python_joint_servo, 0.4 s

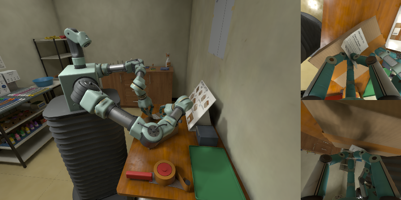R joints 54 40 -48 86 -105 106 4, 484 -142 150, -23 73 -65, -97 -10 24, 16, tips 0 -16 146, 14 8 147, -13 8 146. L joints 96 -10 -101 103 -135 107 97, 395 -119 159, 29 9 -95, 91 28 31, 0, tips 0 6 146, 6 -4 146, -3 -4 146. Torso joints 344. Base. Camera 140 -890 662, 29 85 -44, 94 -34 -3
right.servo_j([0.934, 0.702, -0.840, 1.498, -1.829, 1.842, 0.062])
right.gripper.move(0.016)
right.move_thumb(0.000, -0.016, 0.146)
right.move_index(0.014, 0.008, 0.147)
right.move_middle(-0.013, 0.008, 0.146)
left.servo_j([1.672, -0.175, -1.769, 1.793, -2.362, 1.874, 1.690])
left.gripper.move(0.000)
left.move_thumb(0.000, 0.006, 0.146)
left.move_index(0.006, -0.004, 0.146)
left.move_middle(-0.003, -0.004, 0.146)
torso.move(0.344)
base.move(0.000, 0.000, 0.000)

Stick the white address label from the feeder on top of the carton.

right.servo_j([0.839, 0.648, -0.825, 1.612, -1.876, 1.740, 0.196])
left.servo_j([1.620, -0.204, -1.808, 1.803, -2.406, 1.862, 1.748])
left.gripper.move(0.036)
left.move_thumb(0.000, -0.020, 0.128)
left.move_index(-0.024, 0.014, 0.118)
left.move_middle(0.027, 0.015, 0.116)
torso.move(0.347)
base.move(0.000, 0.000, 0.001)
